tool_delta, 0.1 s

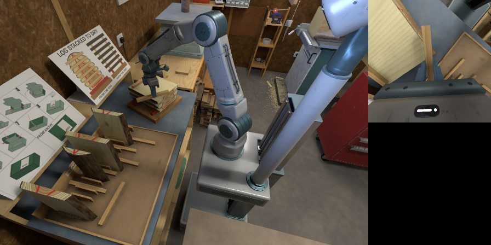R -159 627 800, 2 100 1, 42 0 -91, 17. Base. Camera 844, 1 73 68, 100 -2 0

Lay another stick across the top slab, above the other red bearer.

R528469497500499481483 B500500500
